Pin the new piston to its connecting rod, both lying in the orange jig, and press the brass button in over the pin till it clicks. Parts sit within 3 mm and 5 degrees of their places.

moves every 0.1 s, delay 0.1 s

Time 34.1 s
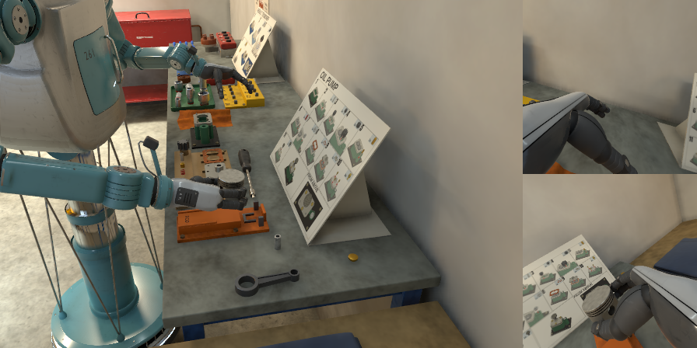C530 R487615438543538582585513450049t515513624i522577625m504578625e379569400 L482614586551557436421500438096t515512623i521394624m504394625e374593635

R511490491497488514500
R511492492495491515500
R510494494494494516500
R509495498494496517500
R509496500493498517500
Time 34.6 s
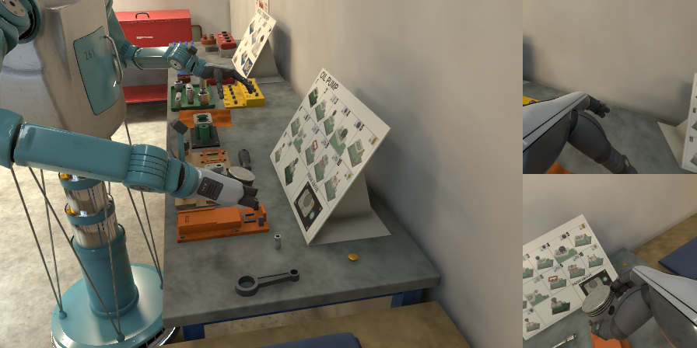C530 R490612435517553583585535461049t515513624i522577625m504578625e393556398 L482614586551557436421500438096t515512623i521394624m504394625e374593635

R509498502492499516500
R508498504491500516500
R507499506490502516500
R507500507490503515500
R506501508490503515500
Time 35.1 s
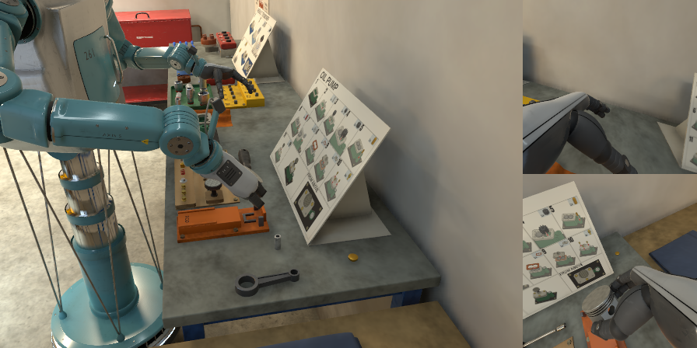C530 R493613436502567574573550453049t515513624i522577625m504578625e402554400 L482614586551557436421500438096t515512623i521394624m504394625e374593635

R505501508489504515500
R504501509489504514500
R504502510489505514500
R503503510488505513500
R503503511488505513500
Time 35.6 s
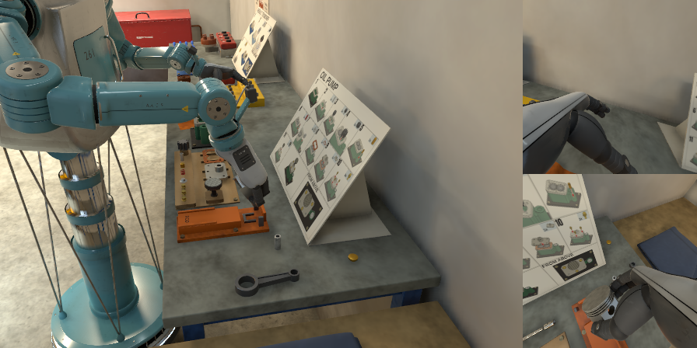C530 R495614440486580558552556436049t515513624i522577625m504578625e418553409 L482614586551557436421500438096t515512623i521394624m504394625e374593635

R502504511488506513500
R501505511488507512500e526494522
R501505511487506512500e525496525
R500506512487506512500e526499529
R500507513487507512500
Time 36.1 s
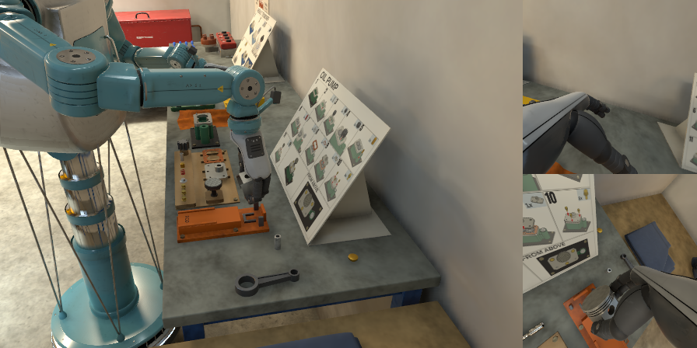C530 R495617445473587541532549419049t515513624i522577625m504578625e432552422 L482614586551557436421500438096t515512623i521394624m504394625e374593635

R500508512487507511500
R499510510489506509500
R499513508492504507500
R499515504495502504500
R500515502498501502500
